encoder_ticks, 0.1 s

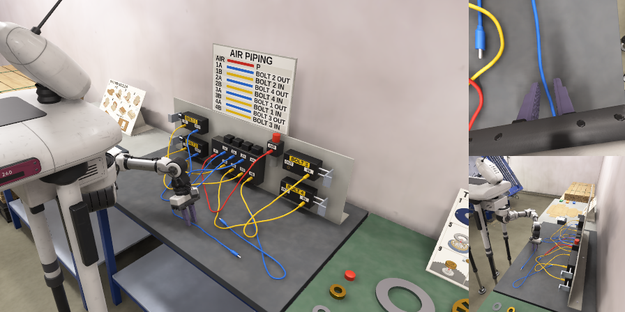R joints -72 79 95 137 -86 -78 24, 569 -53 866, 1 -31 -95, -100 -4 1, 23. Torso joints 649. Base. Camera -150 -853 1705, 69 57 -46, 65 -76 4
1227,2948,3133,3601,1068,1162,2317,23,649,0,0,2048

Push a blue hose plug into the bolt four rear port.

1227,2951,3125,3602,1061,1159,2317,23,649,0,0,2048
